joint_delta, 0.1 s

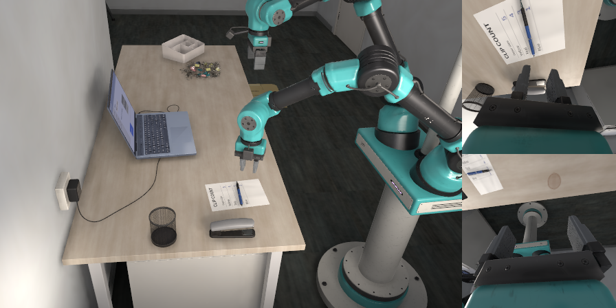R joints -14 28 84 -20 74 21, 639 -235 398, 0 0 -100, 0 -100 0, 94. L joints -17 53 82 -24 54 98, 715 86 155, -1 0 -100, -91 41 1, 31. Camera 1002 1141 965, -17 -80 -57, -98 17 4

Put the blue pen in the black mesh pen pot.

L485549473498483618500
